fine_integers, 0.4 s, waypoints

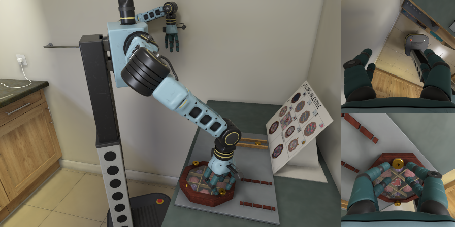R 258 -495 70, -2 8 -100, -98 -22 0, 32, tips 19 -24 131, 19 25 132, -19 24 131, -19 -24 131. L 322 358 376, 0 0 -100, 0 -100 0, 106, tips 19 61 131, 19 -61 131, -19 -61 131, -19 61 131. Base. Camera -32 -1072 662, 20 87 -44, 97 -24 -4
25824,-49518,6991,-24078,19333,1027,3248,1886,-2399,13122,1857,2468,13155,-1857,2351,13115,-1857,-2391,13095,32210,35850,37581,-31374,-53,58,10584,1884,6098,13134,1857,-6106,13096,-1857,-6120,13121,-1857,6106,13124,0,0,0

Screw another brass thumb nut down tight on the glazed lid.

25807,-49545,6848,-24115,19301,1038,2165,1886,-1899,13121,1857,1868,13155,-1857,1851,13115,-1857,-1891,13095,32208,35858,37585,-31392,-53,49,10600,1890,6084,13133,1857,-6117,13092,-1857,-6138,13116,-1857,6066,13109,-4,-12,-1
